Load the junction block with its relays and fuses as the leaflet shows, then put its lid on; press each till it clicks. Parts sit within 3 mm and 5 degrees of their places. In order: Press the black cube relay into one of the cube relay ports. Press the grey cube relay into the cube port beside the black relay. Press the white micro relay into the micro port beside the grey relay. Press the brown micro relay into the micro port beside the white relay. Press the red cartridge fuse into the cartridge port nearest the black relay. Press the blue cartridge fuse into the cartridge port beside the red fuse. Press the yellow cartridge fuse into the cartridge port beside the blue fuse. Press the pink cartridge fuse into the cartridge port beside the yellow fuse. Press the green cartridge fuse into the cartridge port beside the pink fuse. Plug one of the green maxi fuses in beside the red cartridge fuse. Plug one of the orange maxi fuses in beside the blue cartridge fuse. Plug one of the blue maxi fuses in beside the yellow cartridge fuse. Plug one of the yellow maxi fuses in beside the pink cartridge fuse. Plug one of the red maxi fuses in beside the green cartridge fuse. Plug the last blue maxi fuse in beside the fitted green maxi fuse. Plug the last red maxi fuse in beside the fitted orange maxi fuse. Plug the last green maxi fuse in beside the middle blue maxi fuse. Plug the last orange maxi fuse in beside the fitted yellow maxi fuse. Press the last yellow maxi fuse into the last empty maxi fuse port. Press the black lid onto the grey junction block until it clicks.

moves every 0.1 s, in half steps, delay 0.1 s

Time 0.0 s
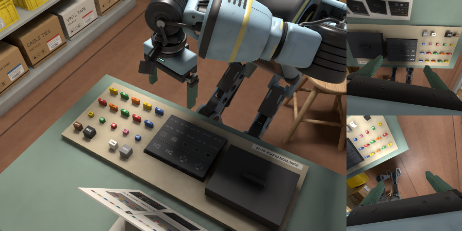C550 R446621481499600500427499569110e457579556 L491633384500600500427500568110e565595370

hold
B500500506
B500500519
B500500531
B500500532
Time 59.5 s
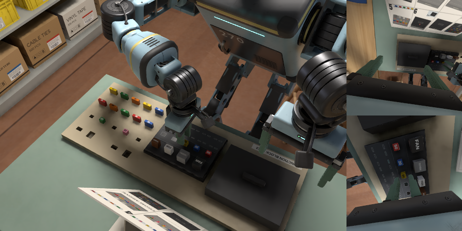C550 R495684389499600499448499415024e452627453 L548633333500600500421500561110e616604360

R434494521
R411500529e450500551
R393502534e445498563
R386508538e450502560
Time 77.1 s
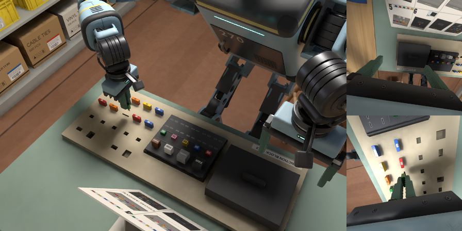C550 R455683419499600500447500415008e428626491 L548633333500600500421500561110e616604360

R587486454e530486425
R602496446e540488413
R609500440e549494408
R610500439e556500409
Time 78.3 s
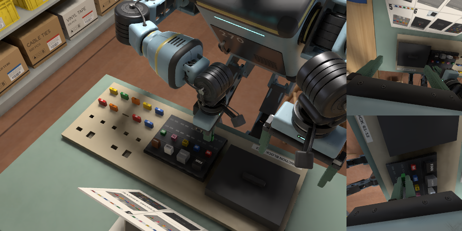C550 R517684386498600500447499415008e466626443 L548633333500600500421500561110e616604360

R512520493
R504516498
hold
hold
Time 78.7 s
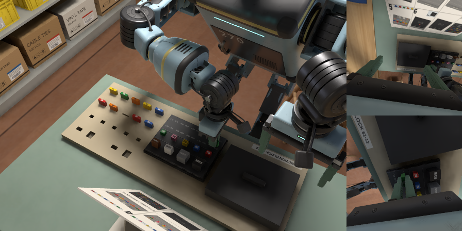C550 R518688385499600500447499415008e468627442 L548633333500600500421500561110e616604360

hold
R499502498
R499506498
R500508500
R500512500
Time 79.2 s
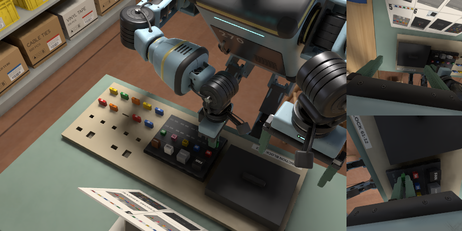C550 R518688385499600500447499415008e468628442 L548633333500600500421500561110e616604360

R500518500
R500524500
R500526500
R498528501
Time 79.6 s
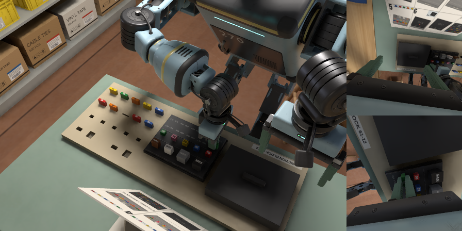C550 R518691385499600499447499415008e468630442 L548633333500600500421500561110e616604360

R498524501
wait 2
R498512501
R498504501502500499512
R498502501
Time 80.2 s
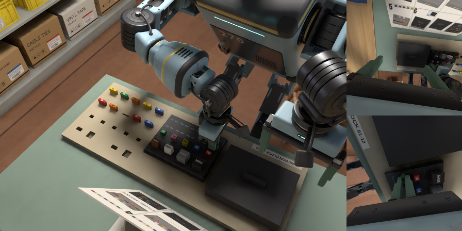C550 R518691385499600499447499415008e468630442 L548633333500600500421500561110e616604360

hold
hold
R500496500
R500478500
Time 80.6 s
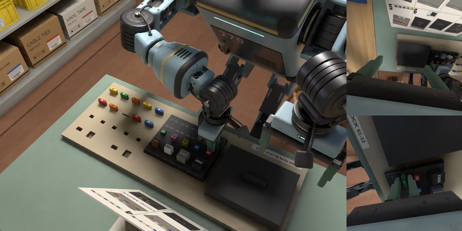C550 R518691385499600500447499415020e468630442 L548633333500600500421500561110e616604360

R498462501
R492472506498500501500e492476506
R482490517
R462498531
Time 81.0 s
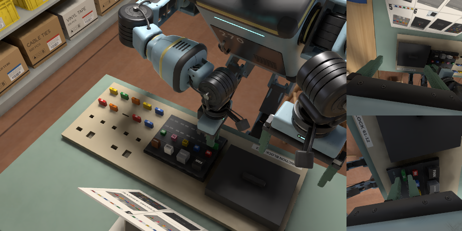C550 R516686387498600499447498415020e465626444 L548633333500600500421500561110e616604360

R443500546
R422500562
R408500574e415492575
R402500579e418488584
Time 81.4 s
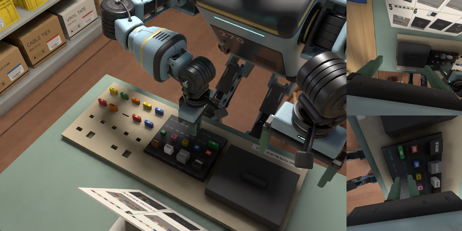C550 R503686397499600499447498415020e454626452 L548633333500600500421500561110e616604360

R403500581
R404502580503500501500
R404500578
R402500579e448500607
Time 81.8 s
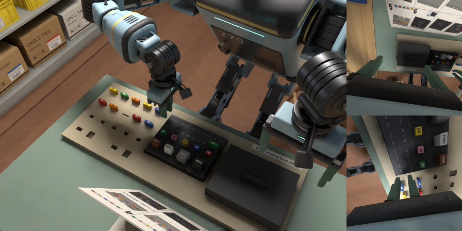C550 R479686417498600499447499415020e433626479 L548633333500600500421500561110e616604360

R405500577e458498608
R420502567e469506596
R437506552e482506573
R457514534
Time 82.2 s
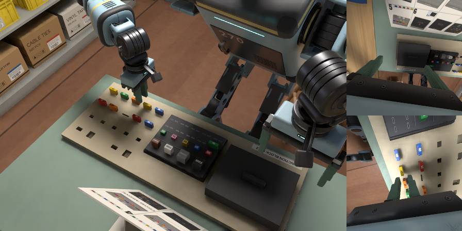C550 R461686432499600500447499415020e426627500 L548633333500600500421500561110e616604360

R475518520
R490522510
R496514502
R500508500
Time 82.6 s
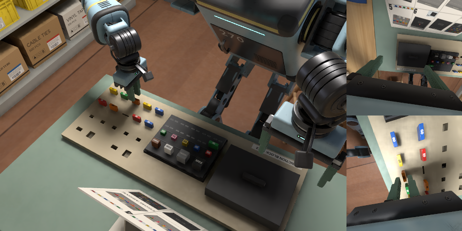C550 R458690435498600500447499415020e425628504 L548633333500600500421500561110e616604360

hold
hold
hold
R502514499
R502528499500500500494
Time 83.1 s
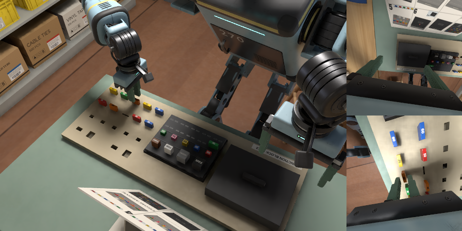C550 R458691435498600500447499415020e425629503 L548633333500600500421500561110e616604360

R500526500
R500514500
R500506500
hold
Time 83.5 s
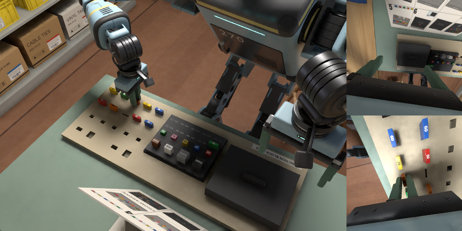C550 R458695435498600500447499415014e425631503 L548633333500600500421500561110e616604360

R500500500500500500486
hold
hold
hold
